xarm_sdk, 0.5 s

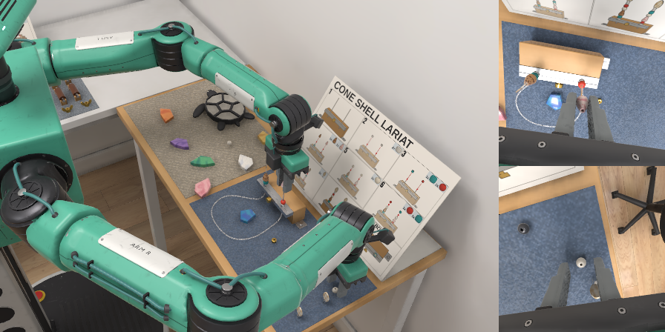R 600 -452 30, 0 0 -100, 1 -100 0, 32. L 589 -212 129, 0 0 -100, 10 -99 0, 15. Base. Camera 147 -953 1025, 31 65 -70, 91 -42 1
right.set_servo_cartesian([600.5, -451.8, 30.0, 179.8, 0.2, 0.6])
right.set_gripper_position(244)
left.set_servo_cartesian([588.6, -212.2, 128.8, 180.0, -0.3, 5.8])
left.set_gripper_position(118)
base.move(0.0, 0.0, 0.0)

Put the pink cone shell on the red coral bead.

right.set_servo_cartesian([600.6, -451.7, 29.9, 179.8, 0.2, 0.6])
left.set_servo_cartesian([589.0, -212.5, 90.6, 180.0, -0.3, 5.8])
left.set_gripper_position(2)
